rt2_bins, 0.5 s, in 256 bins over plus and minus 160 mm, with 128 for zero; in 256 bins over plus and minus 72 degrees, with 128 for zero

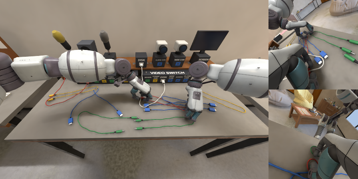R 521 -315 3, 0 0 -100, -96 29 0, 9, tips 24 37 133, 26 80 135, 9 54 93. L 618 -45 15, 1 0 -100, 19 98 0, 10, tips 24 -37 133, 26 -80 135, 9 -54 93. Base. Head 0 45. Camera 247 0 479, 71 0 -71, 0 -100 0

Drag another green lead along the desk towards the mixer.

0 128 128 128 128 128 128 254 128 134 128 128 122 128 128 128 128 128 128 128 128 128 128 254 128 124 128 129 135 128 128 128 128 128 128 128 128 128
